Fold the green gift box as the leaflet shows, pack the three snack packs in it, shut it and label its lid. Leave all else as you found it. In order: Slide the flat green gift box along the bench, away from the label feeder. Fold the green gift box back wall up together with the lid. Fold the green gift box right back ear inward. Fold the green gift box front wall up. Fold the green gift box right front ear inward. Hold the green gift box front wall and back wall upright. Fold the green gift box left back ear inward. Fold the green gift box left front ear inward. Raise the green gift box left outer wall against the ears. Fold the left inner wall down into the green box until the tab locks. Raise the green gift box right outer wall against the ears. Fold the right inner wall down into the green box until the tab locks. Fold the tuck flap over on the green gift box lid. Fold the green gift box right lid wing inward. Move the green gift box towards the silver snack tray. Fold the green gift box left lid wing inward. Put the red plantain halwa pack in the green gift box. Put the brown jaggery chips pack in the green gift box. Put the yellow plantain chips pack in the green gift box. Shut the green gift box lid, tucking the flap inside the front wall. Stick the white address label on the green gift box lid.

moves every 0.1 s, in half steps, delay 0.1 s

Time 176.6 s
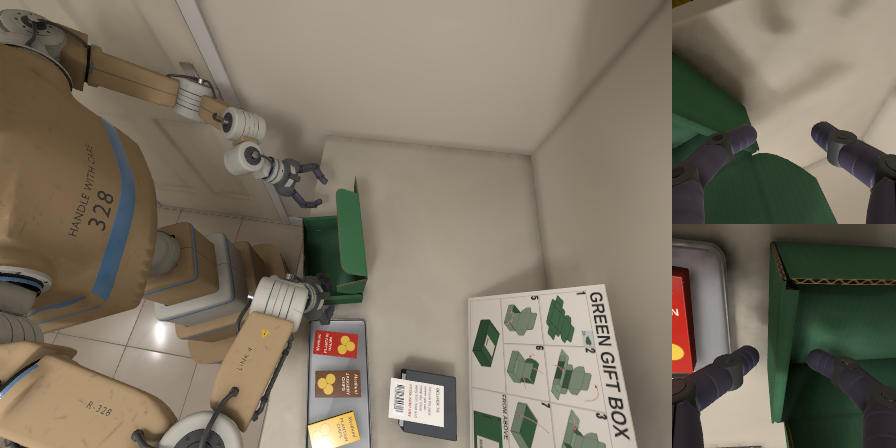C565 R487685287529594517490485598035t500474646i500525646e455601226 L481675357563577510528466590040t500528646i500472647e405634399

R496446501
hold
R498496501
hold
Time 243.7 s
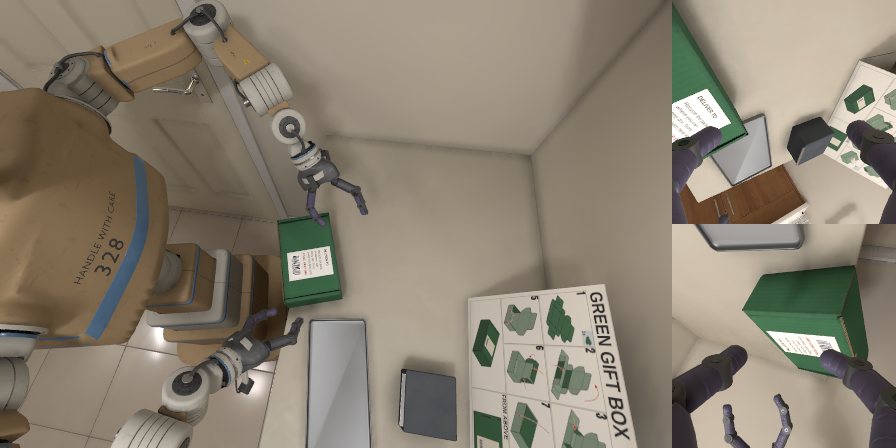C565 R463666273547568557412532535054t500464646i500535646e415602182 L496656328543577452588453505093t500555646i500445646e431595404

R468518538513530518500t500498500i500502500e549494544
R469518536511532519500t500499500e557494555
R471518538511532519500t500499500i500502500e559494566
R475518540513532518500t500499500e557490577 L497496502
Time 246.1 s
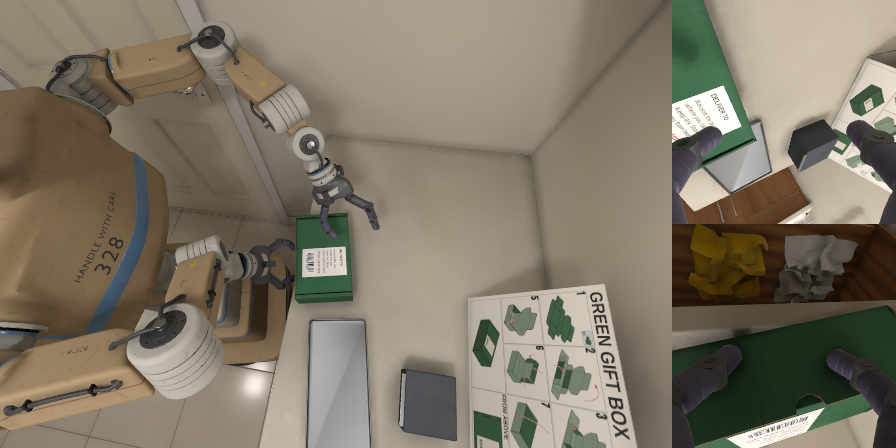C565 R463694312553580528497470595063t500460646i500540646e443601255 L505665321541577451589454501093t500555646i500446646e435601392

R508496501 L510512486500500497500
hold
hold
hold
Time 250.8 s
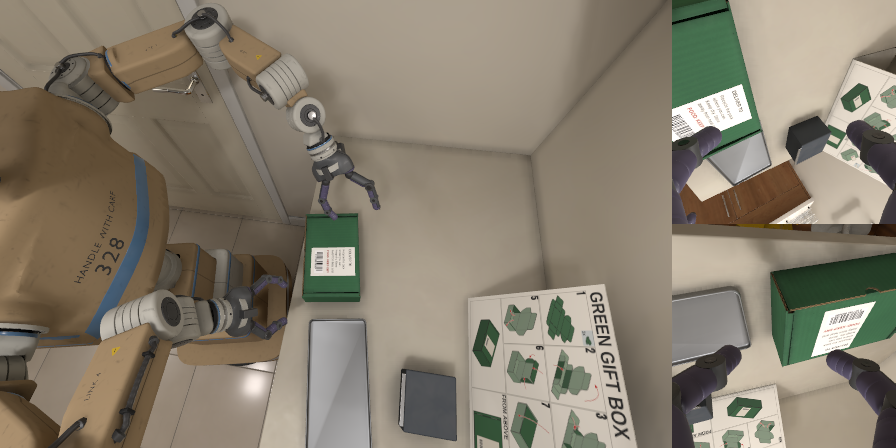C565 R462666278554580527500469595063t500460646i500540646e435580216 L503654331540577450588453499093t500555646i500445646e432596402

R498496501
hold
hold
hold
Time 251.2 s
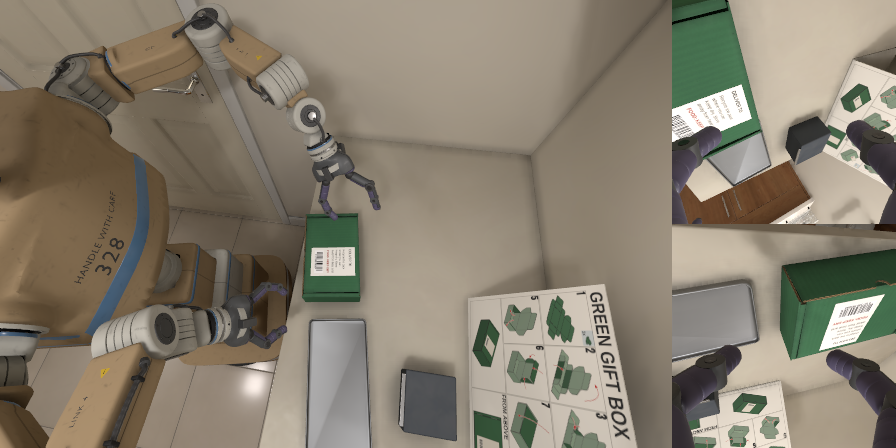C565 R463665276554580526500469595063t500460646i500540646e433580212 L503654331540577450588453500093t500555646i500445646e432596402

hold
hold
hold
hold
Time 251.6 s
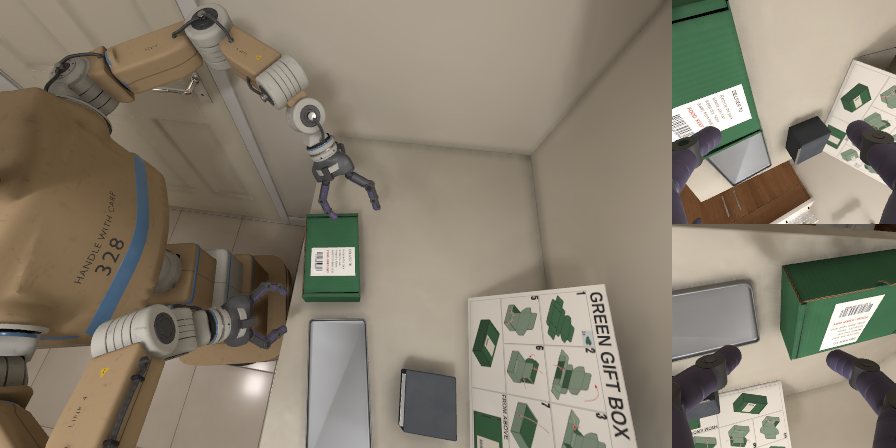C565 R463665276554580526500469595063t500460646i500540646e433580213 L503654331540577450588453500093t500555646i500445646e432596402

hold
hold
hold
hold
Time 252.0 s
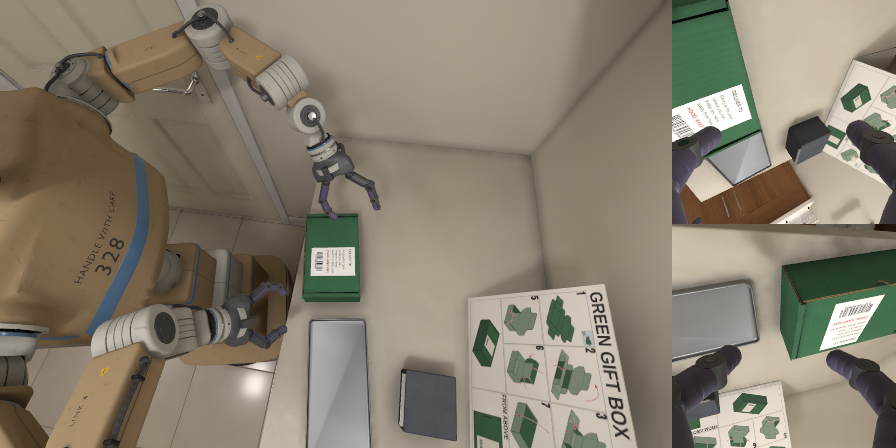C565 R463665276554580526500469595063t500460646i500540646e433580213 L503654331540577450588453500093t500555646i500445646e432596402

done
